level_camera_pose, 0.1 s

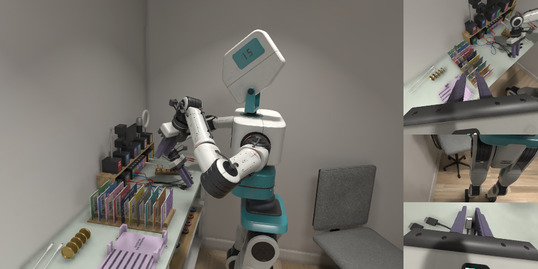R -27 738 1458, 54 82 -18, -31 0 -95, 26. L -134 398 1035, -42 82 39, 68 0 73, 30. Base. Camera 767, 2 29 96, 100 -5 0
R493685614554582482469500405026 L466599509458582539568500573030 B500500500

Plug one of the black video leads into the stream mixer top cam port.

R493686615554582482469499405026
